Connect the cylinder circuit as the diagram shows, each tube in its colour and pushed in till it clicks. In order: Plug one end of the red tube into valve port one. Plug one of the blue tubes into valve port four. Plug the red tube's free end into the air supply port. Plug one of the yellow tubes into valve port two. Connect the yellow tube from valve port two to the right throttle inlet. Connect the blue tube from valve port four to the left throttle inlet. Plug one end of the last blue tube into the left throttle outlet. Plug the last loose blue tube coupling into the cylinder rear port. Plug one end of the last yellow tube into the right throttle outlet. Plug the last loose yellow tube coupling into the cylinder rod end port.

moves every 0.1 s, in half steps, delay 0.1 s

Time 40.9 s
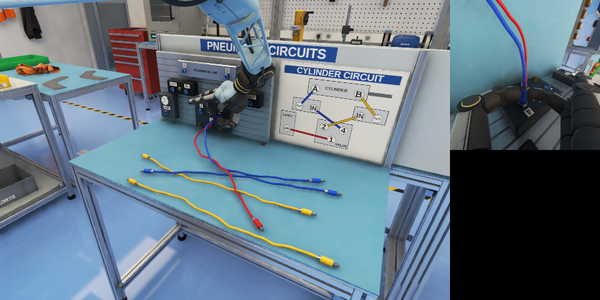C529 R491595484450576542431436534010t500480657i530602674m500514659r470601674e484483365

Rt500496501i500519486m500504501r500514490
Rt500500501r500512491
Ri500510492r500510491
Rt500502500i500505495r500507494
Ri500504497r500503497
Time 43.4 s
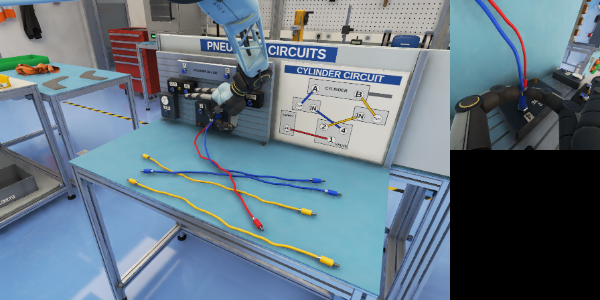C529 R489596483452575545432436536010t500478658i530625657m500511660r470624657e485482362

Ri500493506r500492506
Rt500513494i500492506m500483490r500492506
R502500501i500492506r500492506
Rt500513494i500492506m500481489r500492505
R502500501t500515492i500492505m500477485r500492505
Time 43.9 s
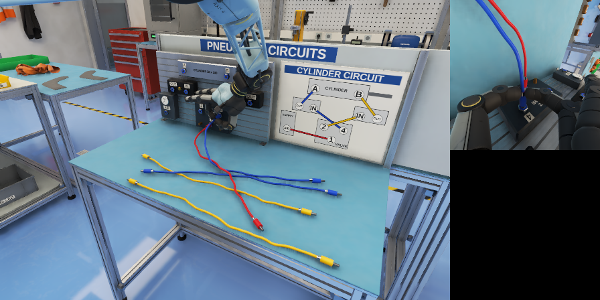C529 R489596483452575545432436536004t500482657i530615665m500509659r470615665e485482362

Rt500518489i500492505m500473481r500492505
R502498501t500520488i500492505m500470478r500492505
R502496504t500522486i500492505m500467475r500492505
R508496510t500524484i500493504m500465471r500492504
R511496519r500493504
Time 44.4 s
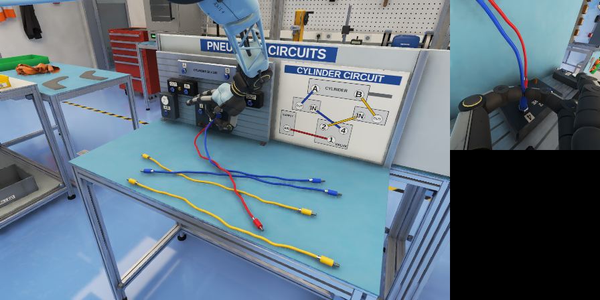C529 R489596482452575545432436536002t500483657i530603672m500509659r470603672e485482362

R514498526m500465471r500494503
R516498530i500498501
R516498527
hold
R509498515
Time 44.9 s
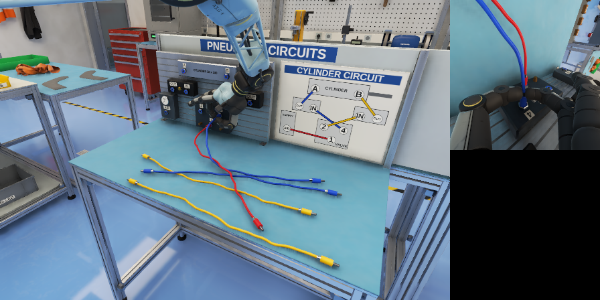C529 R490595484452575545433435536002t500484657i530598675m500509659r470595676e485484364

R506498506
R502500501
R499500497
R496500495
R495500492
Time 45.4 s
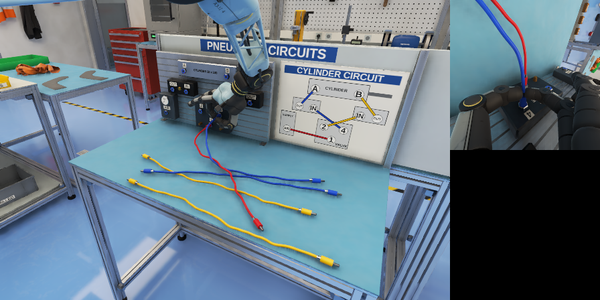C529 R490595484452575545433436536001t500484657i530598675m500509659r470595676e485482362

hold
hold
R496500495
Ri500499500
R496500495t500516489i500506496m500475481r500507496
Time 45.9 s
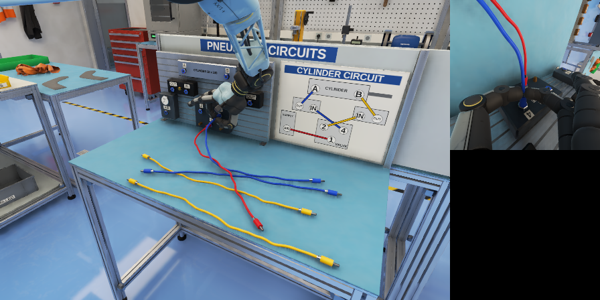C529 R490595484452575545432436536001t500484657i530598675m500508659r470595676e485482362

R498500496t500502497i500516491m500496495r500517491
R498500499t500491501i500516490m500513501r500521487
Rt500490501i500516489m500516501r500519487
Rt500489502i500509493m500517502r500514489
R501496498t500494501i500509492m500508501r500510492
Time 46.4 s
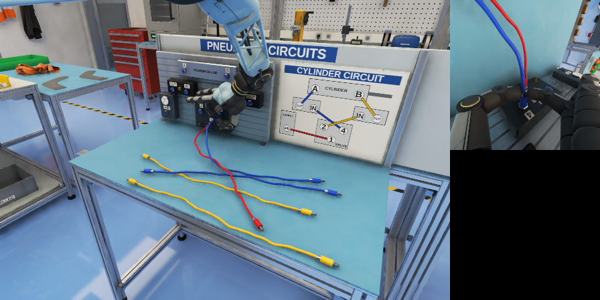C529 R490595483452575545432436536014t500479657i530612667m500517659r470614665e485482362

R507482486t500498500i500508493m500502500
R510466466m500498500
R502456439498502499500t500501500i500505496
R487456417498506499500
R490466395495520497500
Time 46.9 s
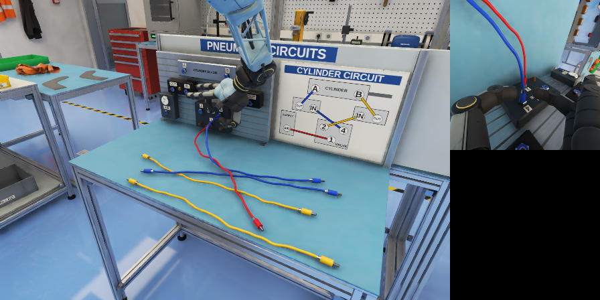C529 R491590477452576545432436536027t500474657i530617663m500524660r470624657e486476356

R504476381492534495500i500505496
R518484381487546491500
R523488391485552490500
R525492404484554492500i500503497
R525496411483556494500
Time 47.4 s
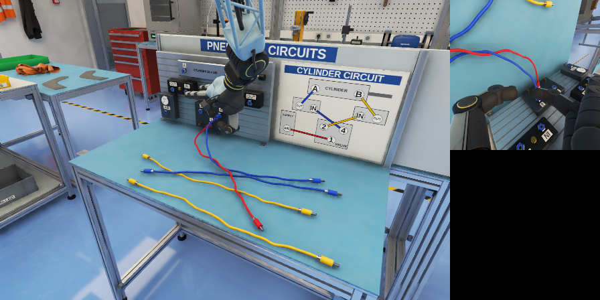C529 R493584450472582550444444561026t500474658i530622659m500523660r470624657e482451334

R525496418482556495500
R522496423479554496500
R522494426479554499500
R523496429478556500500
R523496429480556501500
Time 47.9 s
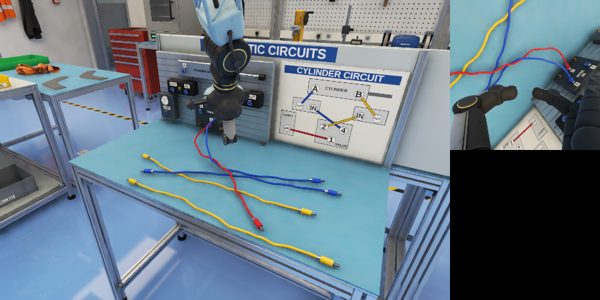C529 R499583428499590544479457588026t500474658i530622659m500523660r470624657e470428338

R522496433479554503500
R523496432480554506500
R525498433480556506500
R526498431480556509500
R526498431482556510500
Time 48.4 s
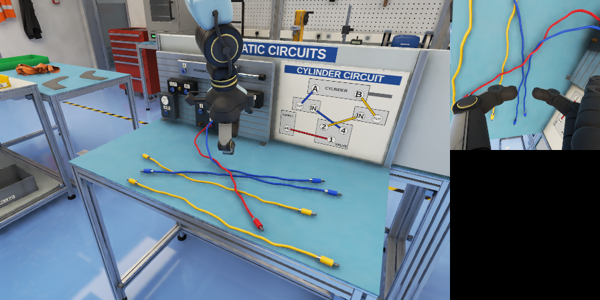C529 R506583410513596526526471592026t500474658i530622659m500523660r470624657e458414355

R529496426482556512500
R530498422484554513500
R532500418486554515500
R534502412487554516500
R535502406490550515500
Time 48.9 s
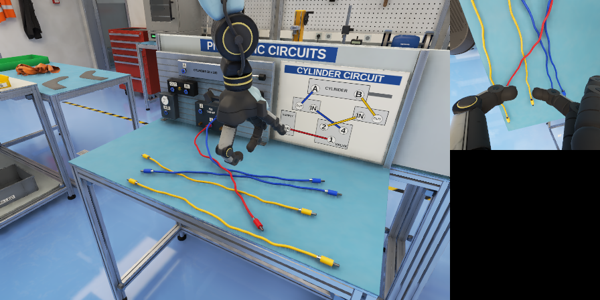C529 R513582390510599508570487571026t500474658i530622659m500523660r470624657e451413368

R535502406493544514500
R531500413495534511500
R525500428497522508500
R515500459498510503500
R505500484499504502500
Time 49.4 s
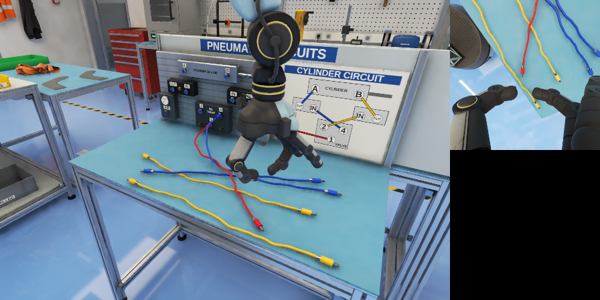C529 R521582367501600501590499543026t500474658i530622659m500523660r470624657e456417366

hold
hold
hold
R496528507498498499500
R492560512
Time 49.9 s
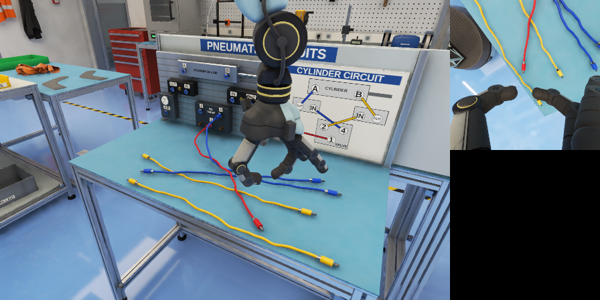C529 R521582365500600500591500541026t500474658i530622659m500523660r470624657e457417366

R487590516497496498500
R487596516495496497500
R485594516495496497500
R488588514497498498500
R494576506498498499500
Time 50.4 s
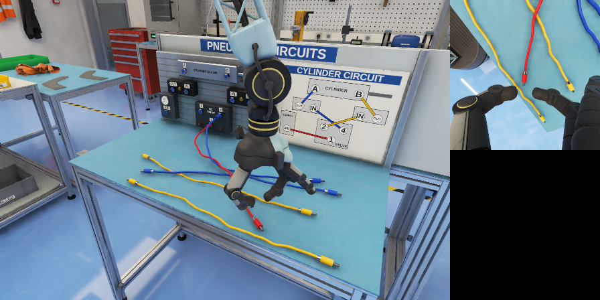C529 R519602369501600497590500544026t500474658i530622659m500523660r470624657e464431372

R497564501
R499546502
R499534502
R500518500r500499501
R498512499499500502500
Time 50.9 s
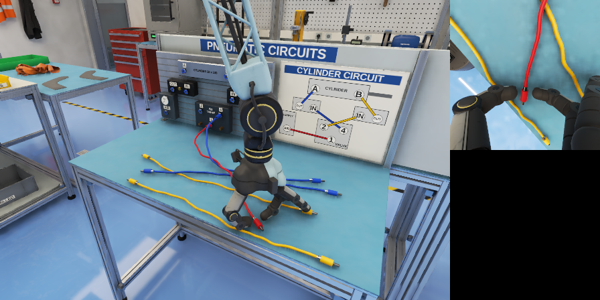C529 R518616370503600496590499544026t500474658i530622659m500523660r470627654e470442374

Rr500496504
Rr500495505
Rr500494506
Rt500503500i500502498m500497500r500496504
Rt500505500m500495500r500497503
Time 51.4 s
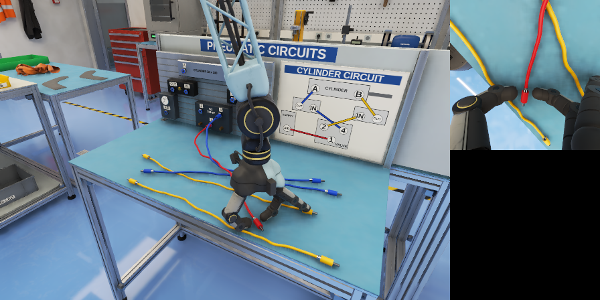C529 R518617370504600496590498544025t500474657i530622659m500523660r470628654e470442374

hold
R502508501499502504500i500503497m500495500
Rt500504500m500495500
Rm500495500
Rt500504500m500495500
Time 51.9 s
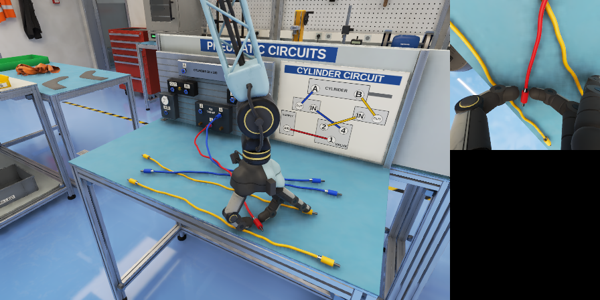C529 R518617370504600496590498543016t500478657i530621660m500517660r470628654e470442374

Rm500495500
Rt500504500m500495500
Rt500500501m500499499
R500496500t500510495i500502498m500485491r500495505
R500476500t500519489i500498501m500472480r500491508
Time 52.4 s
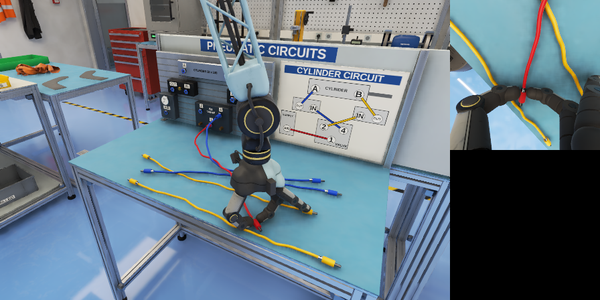C529 R518617370504600496590498543009t500480658i530621661m500512660r470628654e470442374

R496446507t500525484i500495504m500465471r500491508
R486416517t500522485i500493505m500467474r500492507
R476394532499494502500t500519488i500494504m500470478r500492506
R469382540499486502500t500516491i500495503m500474483r500492506e426410526
R466376545498478503500t500517489m500472480r500492506
